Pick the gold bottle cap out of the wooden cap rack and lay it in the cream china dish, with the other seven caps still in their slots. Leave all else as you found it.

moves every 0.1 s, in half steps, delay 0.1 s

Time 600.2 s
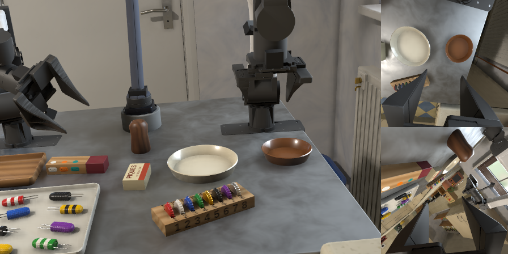C521 R438573481584525452554451568075 L532569463499600501600501499075

hold
L488500496494496498500
L467502491485492497500
L438504481471484492500
L407506469456474489500
L385508456443466487500
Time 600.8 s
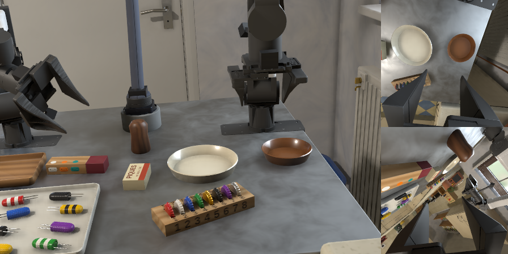C521 R438573481584525452554451568075 L528570463500600498600500500075

L373514440436456487480
L374526426433450487500
L376536413432446486468
L389548400432444486500
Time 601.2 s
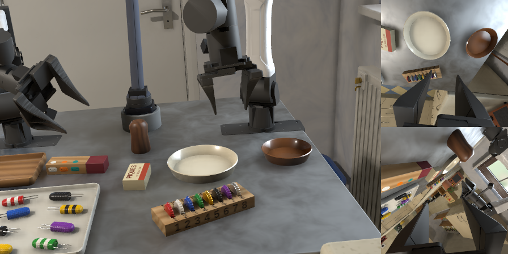C521 R438573481584525452554451568075 L511572459507597477600495509044

L405564385432442486479
L434576378436444487500
L470576379440448488500
L496566390450458492500
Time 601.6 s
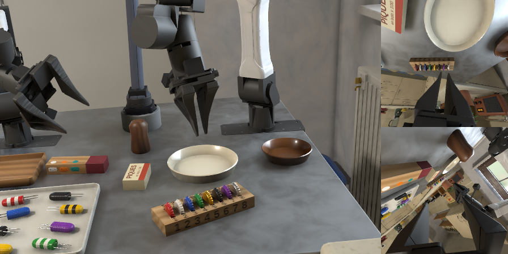C521 R438573481584525452554451568075 L498579448519588456596494528014

L512552406
L514538427
L515530444484488501500
hold
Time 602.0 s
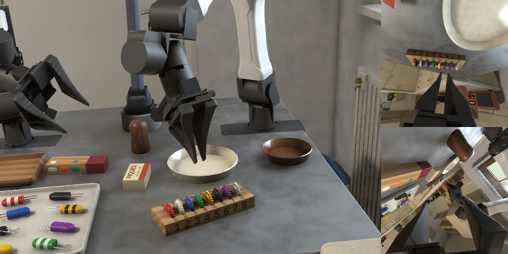C521 R438573481584525452554451568075 L498585437527580446591497541014

L512520476496496499500
hold
hold
hold
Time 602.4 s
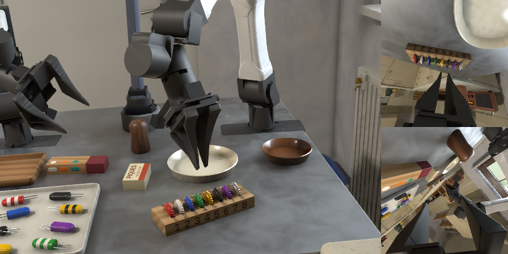C521 R438573481584525452554451568075 L498586434526578444590501543014

hold
L510524485499498494500
L513532475497498493500
L515542464496496495500
L516546460496496495500
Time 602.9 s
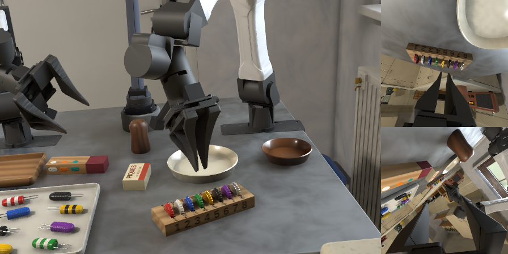C521 R438573481584525452554451568075 L498587432526578443590501543014

L512546465497498498500
L507540473499500502500
L504532481
L504526488
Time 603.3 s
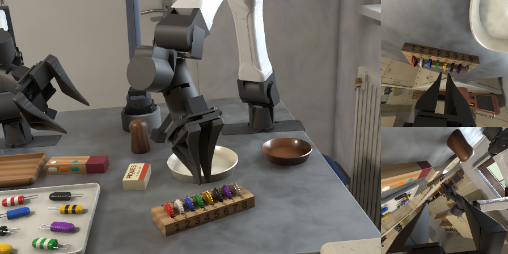C521 R438573481584525452554451568075 L499591428527577442590502544014

hold
hold
hold
hold
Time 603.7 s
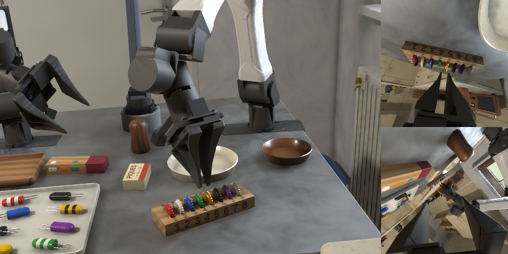C521 R438573481584525452554451568075 L499591427526576441590504544014

L508524503
L510528500
L514534498
L515538493
L514542490
L512544489
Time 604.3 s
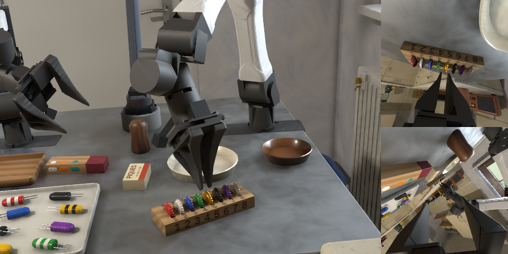C521 R438573481584525452554451568075 L499592426526576441589504544014

L511542488
L510538490
L507534493
L506528495
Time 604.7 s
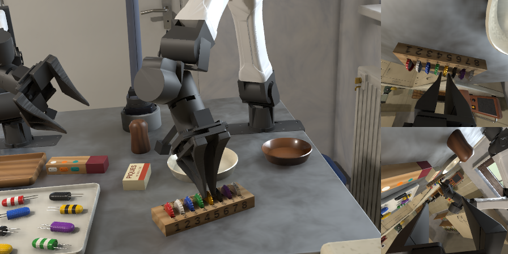C521 R438573481584525452554451568075 L501595425527576441589503545014

hold
hold
hold
hold
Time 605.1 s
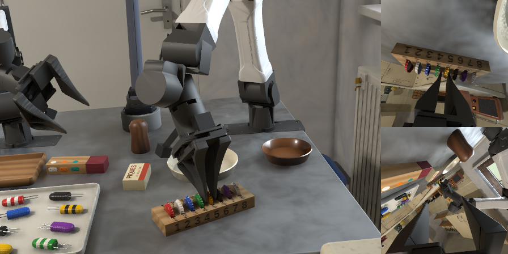C521 R438573481584525452554451568075 L501596424526576441590504544014

L507522505506502499497
L507522505506502499496
hold
L507522505504502498497
